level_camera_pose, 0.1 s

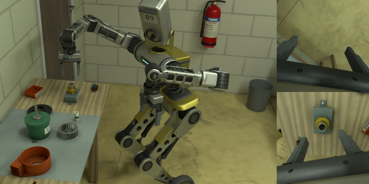R -320 873 1681, 0 100 0, -98 0 -19, 71. L 88 843 1260, 0 100 0, 50 0 -87, 110. Base. Camera 1028, 2 50 87, 100 -5 0
R420718670500600500402500481071 L522711565500600500550500413110 B500500500

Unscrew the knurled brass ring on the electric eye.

R420726670500600500402500481071
